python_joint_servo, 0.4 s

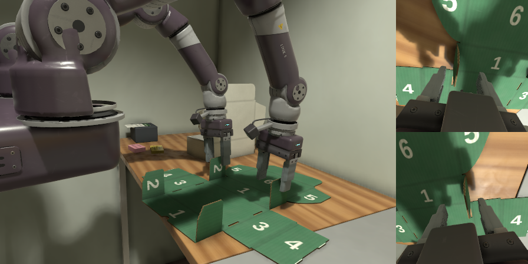R joints 3 52 12 85 12 31 -11, 514 -189 70, 1 11 -99, -3 -99 -11, 62. L joints -18 55 14 74 10 36 8, 519 18 71, -1 -11 -99, -3 -99 11, 62. Torso joints 749. Base. Camera -42 -577 323, 62 76 -20, 78 -63 1
right.servo_j([0.051, 0.911, 0.216, 1.478, 0.207, 0.542, -0.199])
right.gripper.move(0.062)
left.servo_j([-0.309, 0.961, 0.248, 1.285, 0.177, 0.626, 0.139])
left.gripper.move(0.062)
torso.move(0.749)
base.move(0.000, 0.000, 0.000)

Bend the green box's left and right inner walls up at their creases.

right.servo_j([0.164, 0.802, 0.225, 1.568, 0.103, 0.553, -0.221])
right.gripper.move(0.066)
left.servo_j([-0.215, 0.801, 0.292, 1.443, 0.097, 0.600, 0.107])
left.gripper.move(0.065)
